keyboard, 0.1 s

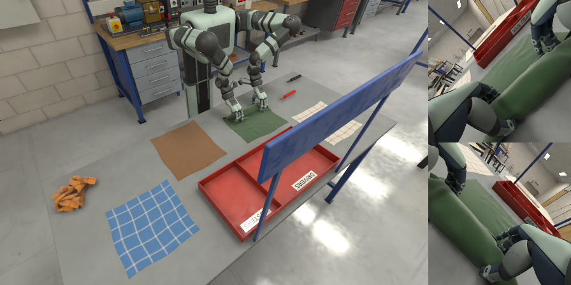R 115 750 919, 9 99 6, 58 0 -82, 45, tips 13 5 105, 18 75 107, 3 49 109, -10 56 102. L 235 751 1007, -10 99 -6, -57 -1 82, 45, tips 13 -12 105, 17 -71 106, 3 -68 106, -10 -69 102. Base. Camera 770, -1 72 69, 100 1 0

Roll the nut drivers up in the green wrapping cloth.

R> x15 L> x15 middle 0 2 -1
